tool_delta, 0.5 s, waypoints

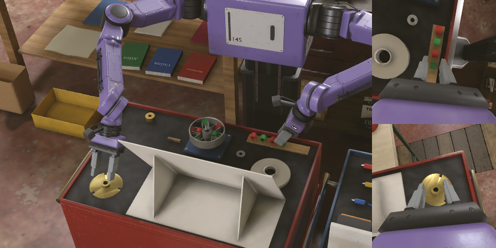R -355 1348 1233, -23 83 -51, -91 0 41, 45. L 186 1362 1361, -43 89 17, 38 0 93, 30. Base. Camera 1403, -6 69 73, 100 8 0

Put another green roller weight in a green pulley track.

R500500500 L497500505500500500478 B500500500
